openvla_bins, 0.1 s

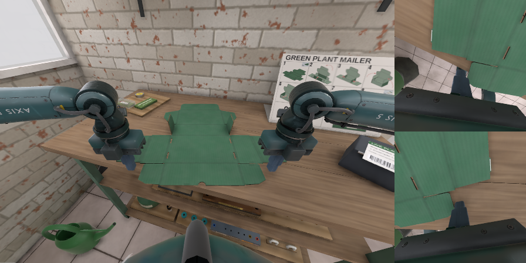R 221 103 388, 0 79 61, 100 0 0, 0. L -196 101 390, -1 78 62, 100 2 -1, 0. Base. Head 0 38. Camera 351, 0 -79 -62

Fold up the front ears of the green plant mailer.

128 134 133 128 128 128 0 129 134 133 128 128 128 0 128 128 128 128 128
